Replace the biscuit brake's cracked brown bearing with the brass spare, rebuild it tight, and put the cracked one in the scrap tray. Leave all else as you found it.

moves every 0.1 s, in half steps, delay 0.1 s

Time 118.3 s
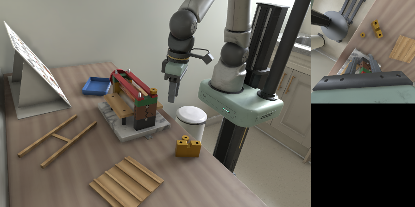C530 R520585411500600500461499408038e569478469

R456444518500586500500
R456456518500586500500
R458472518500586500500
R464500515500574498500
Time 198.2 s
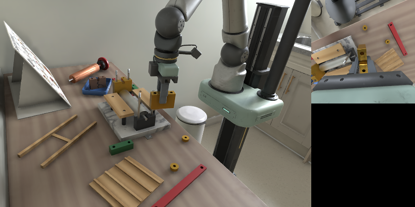C530 R510583404500600500528500404022e560482466

R452454538502470500500
R464482531502476502500
R474506519500484502500
R487516512500492500500
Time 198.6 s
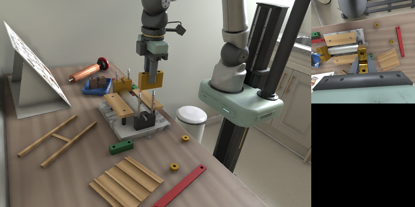C530 R500573412500600500549501413022e560480471

R497512504
R500504500
hold
R500498500
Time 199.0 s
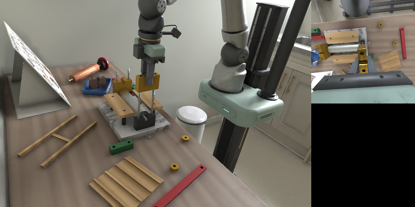C530 R498576414500600500552501415022e558481471

hold
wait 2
R500506500
R500516500
R500524500
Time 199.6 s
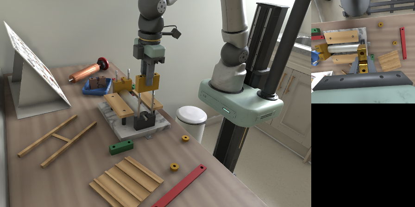C530 R498577414500600500552501414022e558481471

R500526500
R500520500
R500510500
R502504500
